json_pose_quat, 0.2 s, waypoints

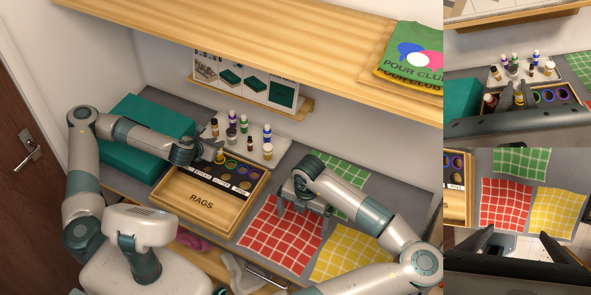R 476 -215 195, 0 0 -100, 0 -100 0, 128. L 671 203 140, 79 0 -62, 0 -100 0, 22. Base. Camera -209 -431 1404, 52 37 -77, 51 -86 -7
{"right": {"position": [0.476, -0.215, 0.195], "rotation": [0.000, 1.000, 0.000, -0.001], "gripper": 0.128}, "left": {"position": [0.671, 0.203, 0.140], "rotation": [0.001, 0.899, -0.002, 0.438], "gripper": 0.022}, "base": [0.000, 0.000, 0.000]}

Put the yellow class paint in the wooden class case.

{"left": {"position": [0.671, 0.203, 0.135], "rotation": [0.000, 0.899, -0.002, 0.437], "gripper": 0.019}}
